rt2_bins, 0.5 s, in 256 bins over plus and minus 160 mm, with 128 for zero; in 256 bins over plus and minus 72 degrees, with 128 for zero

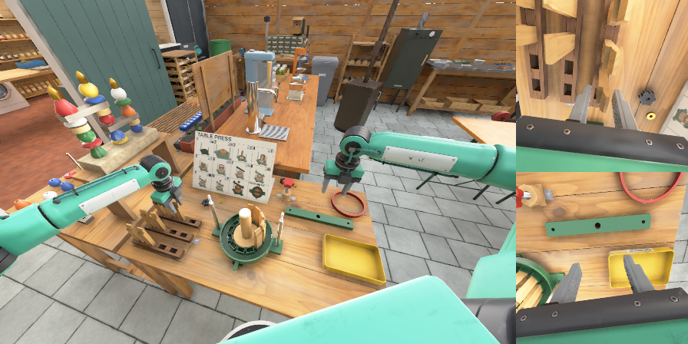R 482 -391 222, 0 0 -100, -41 -91 0, 60. L 630 203 119, 0 -1 -100, 87 -50 0, 30. Base. Camera 137 -21 694, 72 -17 -67, -23 -97 0

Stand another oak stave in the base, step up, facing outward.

0 128 128 128 128 128 128 115 128 128 125 128 128 129 241 128 128 128
